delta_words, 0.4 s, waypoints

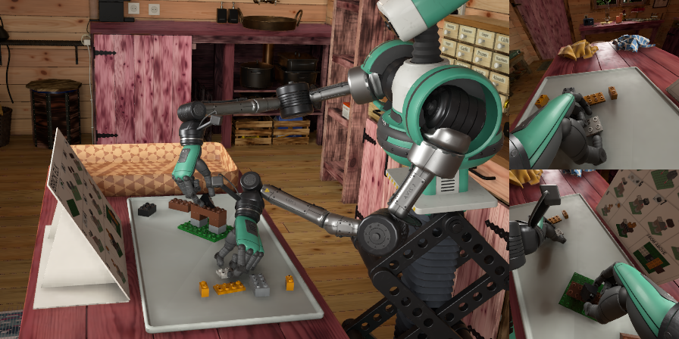R -98 613 1595, 49 87 6, -57 38 -73, 15, tips 15 26 125, 15 68 126, 7 44 74, -10 40 66, -22 39 59. L -40 701 1350, -47 86 -21, -42 0 91, 26, tips 16 -18 106, 16 -76 108, 6 -43 74, -10 -40 66, -21 -39 60. Base. Camera 711, 1 32 95, 100 -4 0

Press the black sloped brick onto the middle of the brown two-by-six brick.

R right 0 tipaway 0 close 15t500507500i500492500m500500500r500500501l500500499 L open 1t500500500i500500500m500500500r500500500l500500500 B500500500
